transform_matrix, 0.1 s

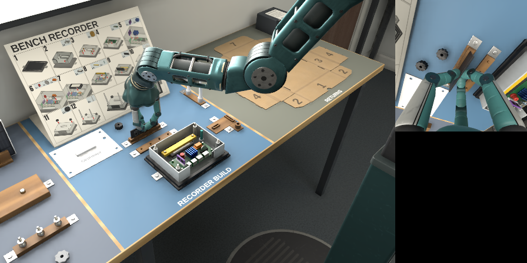R 499 232 840, 0 0 -100, -100 -1 0, 0, tips 0 -10 152, 6 3 152, -6 3 151. Base. Camera -182 643 1486, 56 -51 -65, -67 -74 1
matrix: 0.007 -1.000 0.001 0.499 -1.000 -0.007 -0.001 0.232 0.001 -0.001 -1.000 0.840; gripper: 0.000; thumb: 0.000 -0.010 0.152; index: 0.006 0.003 0.152; middle: -0.006 0.003 0.151
base: 0.000 0.000 0.000

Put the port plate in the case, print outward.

matrix: 0.007 -1.000 0.000 0.499 -1.000 -0.007 -0.001 0.232 0.001 0.000 -1.000 0.843; gripper: 0.017; thumb: 0.000 0.012 0.140; index: -0.016 -0.011 0.134; middle: 0.017 -0.010 0.133
